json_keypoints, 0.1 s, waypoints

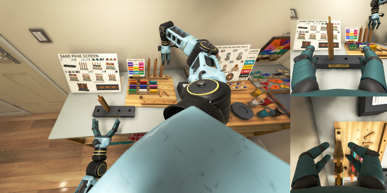R 417 -651 196, -10 -9 -99, -65 76 0, 43, tips 19 -30 131, 19 30 131, -19 30 131, -19 -30 131. L 399 -54 109, 65 -75 8, -76 -65 0, 112, tips 19 66 131, 19 -66 131, -19 -66 131, -19 66 131. Base. Head -49 55. Camera 100 -56 660, 38 -42 -82, -75 -66 0
{"right": {"points": [429.5, -640.5, 314.5, 438.2, -675.4, 195.7, 396.6, -627.4, 195.5], "thumb": [18.8, -30.1, 131.0], "index": [18.6, 29.6, 130.8], "middle": [-18.6, 30.4, 131.4], "ring": [-18.6, -30.0, 131.1]}, "left": {"points": [320.5, 36.3, 99.0, 348.7, -97.3, 109.0, 448.4, -11.3, 109.2], "thumb": [18.6, 66.1, 131.1], "index": [18.6, -66.1, 131.1], "middle": [-18.6, -66.1, 131.1], "ring": [-18.6, 66.0, 131.1]}, "base": [0.0, 0.0, 0.000], "head": [-0.847, 0.966]}

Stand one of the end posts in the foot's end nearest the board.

{"right": {"points": [430.4, -641.0, 311.5, 438.2, -675.3, 192.5, 396.4, -628.2, 192.9], "thumb": [18.8, -29.4, 130.8], "index": [18.6, 29.5, 131.1], "middle": [-18.6, 30.3, 131.4], "ring": [-18.6, -29.9, 130.6]}, "left": {"points": [320.8, 37.2, 99.0, 348.7, -96.4, 108.9, 448.6, -10.6, 109.3], "ring": [-18.6, 66.1, 131.0]}, "base": [0.3, -1.0, 0.001], "head": [-0.841, 0.957]}
